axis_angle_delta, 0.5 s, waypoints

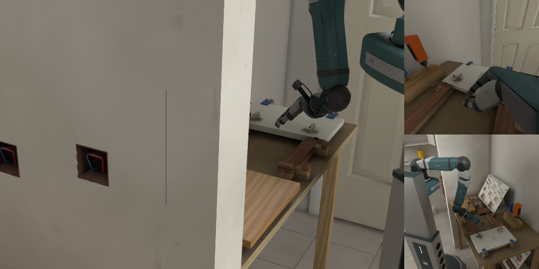R 113 -448 86, 54 -48 -69, -67 -74 -2, 2, tips 15 34 124, 16 57 126, 6 44 71. Base. Camera 1018 1067 825, -37 -84 -41, -92 39 2

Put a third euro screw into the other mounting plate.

position: -9.6 -1.1 -0.7; rotation: -0.01 0.03 -1.00 11.8; gripper: 0.0; thumb: 0.0 0.2 0.0; index: 0.0 -0.2 -0.1; middle: 0.0 0.0 0.0
